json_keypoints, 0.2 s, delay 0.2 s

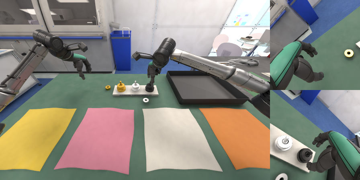R 626 -94 97, 0 -1 -100, 100 0 0, 56, tips 15 11 124, 24 82 125, 7 82 125, -10 40 66, -21 40 59. L 642 282 124, 0 0 -100, -100 1 0, 56, tips 16 -11 125, 23 -82 125, 6 -83 126, -10 -40 66, -21 -39 59. Base. Head 0 28. Camera 191 0 395, 75 0 -66, 0 -100 0
{"right": {"points": [626.1, -92.7, 217.1, 588.4, -94.2, 97.1, 664.3, -94.3, 97.2], "thumb": [14.6, 11.4, 124.5], "index": [24.1, 82.2, 125.5], "middle": [6.6, 82.3, 125.4], "ring": [-9.5, 40.4, 65.6], "little": [-21.1, 39.5, 59.3]}, "left": {"points": [642.5, 281.7, 244.4, 604.3, 281.9, 124.4, 680.6, 281.3, 124.3], "thumb": [15.5, -11.1, 124.6], "index": [23.4, -81.9, 125.5], "middle": [6.5, -82.8, 125.8], "ring": [-9.8, -40.2, 65.8], "little": [-21.0, -38.7, 59.1]}, "base": [0.0, 0.0, 0.000], "head": [-0.001, 0.490]}

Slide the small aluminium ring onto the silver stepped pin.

{"right": {"points": [569.2, -72.8, 232.2, 531.2, -74.4, 112.2, 607.2, -74.6, 112.2], "thumb": [14.6, 11.2, 124.4], "index": [24.0, 82.9, 125.5], "middle": [6.5, 82.1, 125.4], "ring": [-9.6, 40.2, 65.1], "little": [-21.2, 38.7, 59.9]}, "left": {"points": [642.4, 281.8, 244.4, 604.0, 281.9, 124.4, 680.6, 281.3, 124.4], "thumb": [15.5, -10.6, 124.6], "index": [23.4, -82.1, 125.5], "middle": [6.5, -83.0, 125.8], "ring": [-9.8, -40.3, 65.4], "little": [-20.7, -38.7, 59.2]}, "base": [0.1, 0.2, 0.000]}
